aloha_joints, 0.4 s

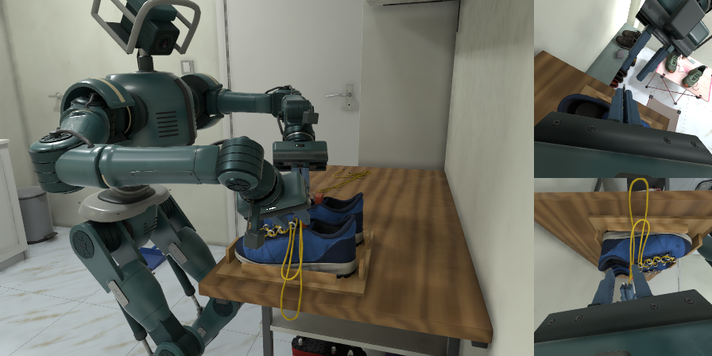R joints 78 56 -75 69 -51 76 81, 556 -278 163, 11 74 -66, -94 -13 -30, 30. L joints 89 -1 -88 67 -91 45 1, 545 -208 182, 27 -67 -70, -92 -38 1, 4. Torso joints 311. Base. Camera 795 -931 435, -39 88 -27, 92 40 -3
[1.555, -0.022, -1.543, 1.167, -1.593, 0.789, 0.016, 0.03, 1.364, 0.981, -1.315, 1.209, -0.898, 1.331, 1.421, 0.27, 0.311, 0.000, 0.000, 0.000]

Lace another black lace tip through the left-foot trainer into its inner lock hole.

[1.544, -0.023, -1.522, 1.151, -1.561, 0.816, 0.653, 0.00, 1.366, 1.007, -1.304, 1.163, -0.887, 1.386, 1.374, 0.27, 0.311, 0.000, 0.000, 0.000]
